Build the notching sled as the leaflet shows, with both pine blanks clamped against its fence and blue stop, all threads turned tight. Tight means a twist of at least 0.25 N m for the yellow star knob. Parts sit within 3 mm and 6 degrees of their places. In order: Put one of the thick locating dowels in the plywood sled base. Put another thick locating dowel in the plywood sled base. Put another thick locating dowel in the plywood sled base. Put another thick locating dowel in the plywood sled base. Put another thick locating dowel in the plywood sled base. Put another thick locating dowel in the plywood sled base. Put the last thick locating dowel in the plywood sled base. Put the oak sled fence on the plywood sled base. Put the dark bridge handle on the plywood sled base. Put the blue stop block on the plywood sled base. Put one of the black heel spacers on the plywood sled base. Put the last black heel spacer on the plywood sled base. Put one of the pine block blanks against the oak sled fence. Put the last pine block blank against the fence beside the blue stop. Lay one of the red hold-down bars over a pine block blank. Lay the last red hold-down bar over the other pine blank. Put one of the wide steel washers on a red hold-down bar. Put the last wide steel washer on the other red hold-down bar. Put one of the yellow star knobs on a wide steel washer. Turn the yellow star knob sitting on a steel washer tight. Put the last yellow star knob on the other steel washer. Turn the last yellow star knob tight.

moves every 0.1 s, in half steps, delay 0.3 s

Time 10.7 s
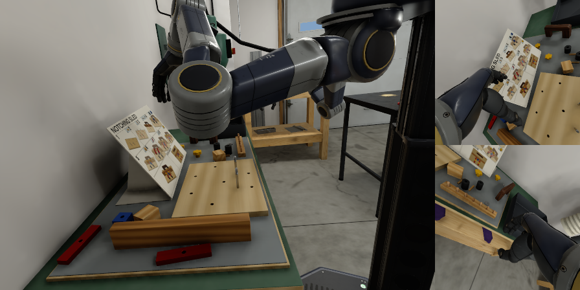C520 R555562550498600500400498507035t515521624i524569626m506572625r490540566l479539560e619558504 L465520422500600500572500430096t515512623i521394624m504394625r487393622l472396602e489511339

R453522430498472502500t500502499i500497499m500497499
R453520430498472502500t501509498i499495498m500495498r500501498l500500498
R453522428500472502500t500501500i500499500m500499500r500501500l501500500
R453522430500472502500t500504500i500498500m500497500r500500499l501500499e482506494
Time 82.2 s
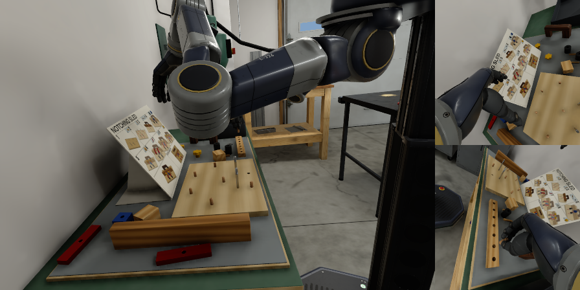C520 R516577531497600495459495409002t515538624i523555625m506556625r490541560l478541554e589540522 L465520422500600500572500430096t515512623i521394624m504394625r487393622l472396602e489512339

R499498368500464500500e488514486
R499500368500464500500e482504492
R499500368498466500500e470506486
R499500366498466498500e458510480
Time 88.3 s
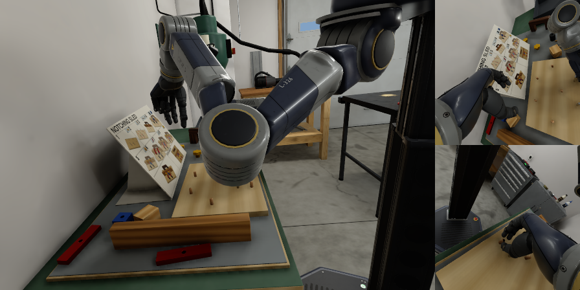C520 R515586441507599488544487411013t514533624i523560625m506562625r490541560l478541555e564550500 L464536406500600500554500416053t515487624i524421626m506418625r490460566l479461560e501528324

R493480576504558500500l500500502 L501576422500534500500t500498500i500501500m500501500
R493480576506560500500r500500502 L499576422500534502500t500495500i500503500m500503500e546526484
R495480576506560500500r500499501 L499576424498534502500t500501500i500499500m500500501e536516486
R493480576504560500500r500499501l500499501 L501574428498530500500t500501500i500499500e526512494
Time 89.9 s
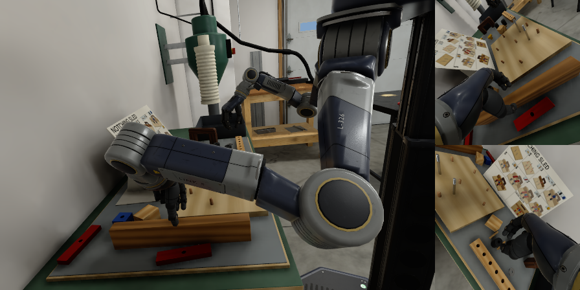C520 R507566502500600499406499465018t515530624i523564625m506564625r490540566l479539559e597554512 L463579365500600500497500400042t515482624i524425625m506425626r490460566l479461559e528548314

hold
hold
hold
hold
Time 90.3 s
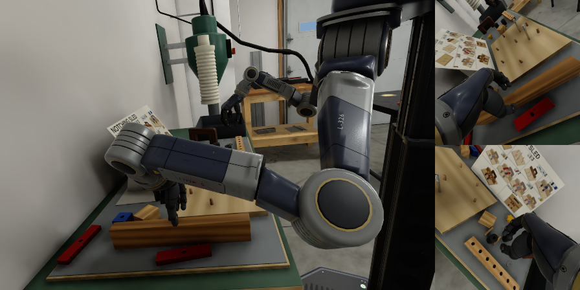C520 R507566505500600500404500473018t515530624i523564625m506564625r490540566l479539559e597554512 L463580365500600500497500400042t515482624i524425625m506425626r490460566l479461559e528548314

R502500498 L502498502
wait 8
L502506500
L502514498500500498500
L504526496
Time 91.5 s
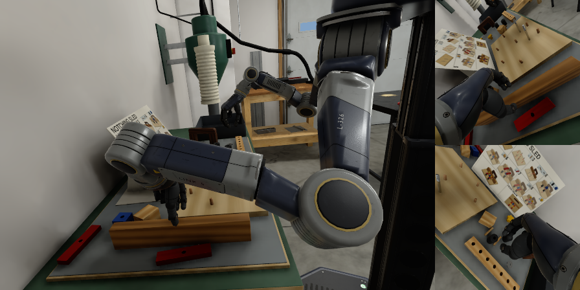C520 R507566505500600500404500473018t515530624i523564625m506564625r490540566l479539559e597554512 L463580365500600500497500400042t515482624i524425625m506425626r490460566l479461559e528548314

L504536498t500497500i500503500m500503499
L502534498t500495500m500504499
L502522500t500498500i500503500m500503500
L502510500t500495499i500503499m500503499r500499500
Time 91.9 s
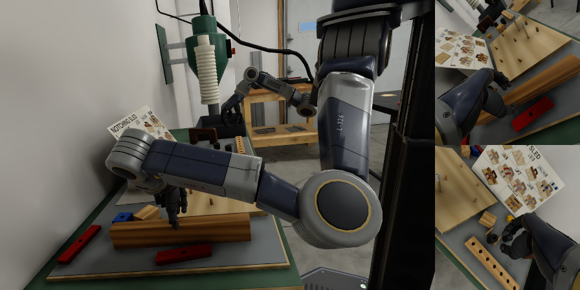C520 R507566505500600500404500473018t515530624i523564625m506564625r490540566l479539559e597554512 L464583365501600500497500400042t515482624i524425625m506425626r490460566l479461559e529549315

Lt501488498i499507499m500506499r500500498l500500498
Lt500501500i500499500m500499500r500500501l500500501
Li500502501m500502501r500500501
Lt500499500i500500501m500501500l501500501
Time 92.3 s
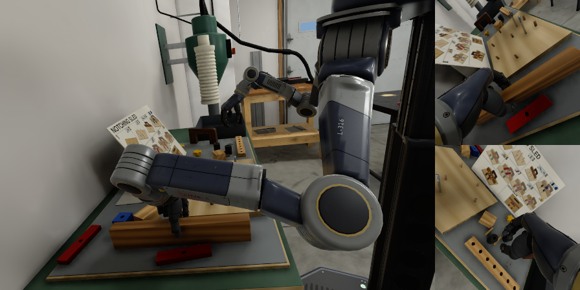C520 R507566505500600500404500473018t515530624i523564625m506564625r490540566l479539559e597554512 L464589365501600500497500400034t515478624i524428625m506429625r490460566l479461559e530551316

Lt501488498i499506499m500506498r500499498l501500498
Lt502478495i499509497m500509497r500500497
Lt502479494i499510497m500510497l500500497
Lt501480494m500510497r500500497
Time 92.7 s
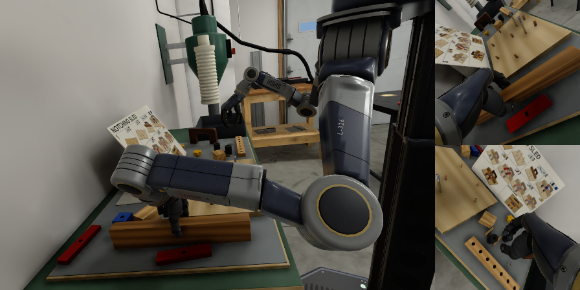C520 R507566505500600500404500473018t515530624i523564625m506564625r490540566l479539559e597554512 L464589365501600500497500400031t515477624i524431626m506431625r490460566l479461560e530551316

L502496500t501480494i499510498m500511497r500500497l501500498
L502490500l501499498
L502482502r500500497l501499498
L504468506500496500500m499510496l500500498
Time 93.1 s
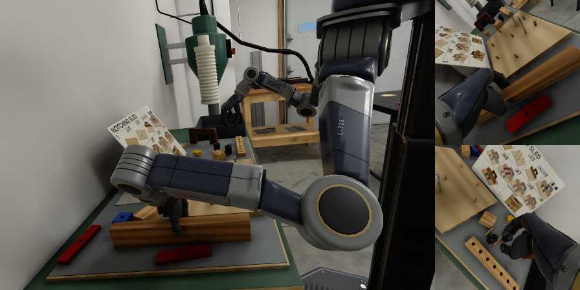C520 R507566504500600500404500473018t515530624i523564625m506564625r490540566l479539559e597554512 L464589365501600500497500400025t516473624i523433625m506433625r491460563l479461557e530551316

L506456512500488500500e498490490
L510448520500480500500r499499497l500500498e502492490
L512440528500474500500e504496496
L512438534500468502500e502498498
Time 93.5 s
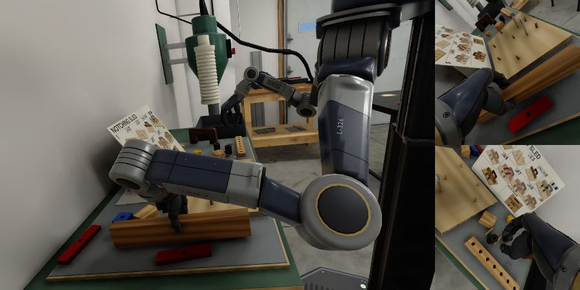C520 R507566505500600500404500473018t515530624i523564625m506564625r490540566l479539559e597554512 L464585365501600500498500400025t515473624i523433625m507433625r491460560l479460554e530551316

L514440538500466500500r500499499l500499499
L514440538500466500500
L514440538500464500500
L516448540500464500500r500499499l500499499
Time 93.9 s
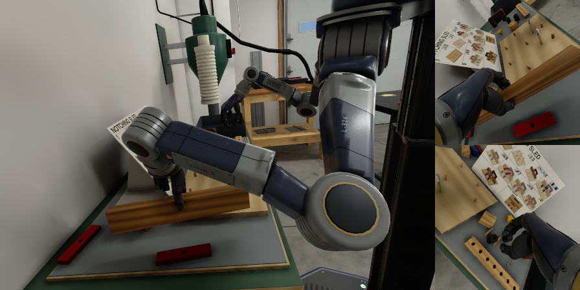C520 R507566505500600500404500473018t515530624i523564625m506564625r490540566l479539559e597554512 L465573371500600500518500402025t515473624i523433625m506433625r490459557l479460552e531550314

L516456544500464500500
L518466550500464500500
L519478556500466500500
L521488562500466500500
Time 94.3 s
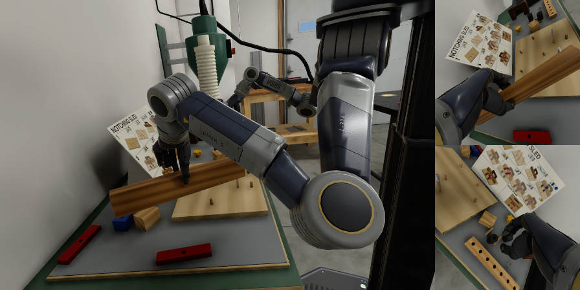C520 R507566505500600500404500473018t515530624i523564625m506564625r490540566l479539559e597554512 L468560381500600500546499411025t515473624i523433625m506433625r490458556l478458551e527549315

L523494564502464500500e466498528
L523498566502464500500
L523498564500464500500
L523498564500464500500
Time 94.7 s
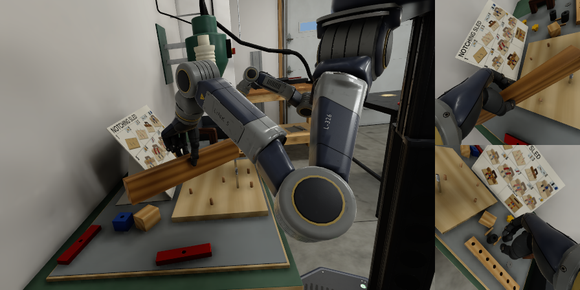C520 R507566505500600500404500473018t515530624i523564625m506564625r490540566l479539559e597554512 L472557392501600499566499425025t515473624i523433625m506433625r490458556l478458551e522549319

L521498564500464502500
L519506560500466500500
L519518554500466500500
L518532548500464500500e477506562
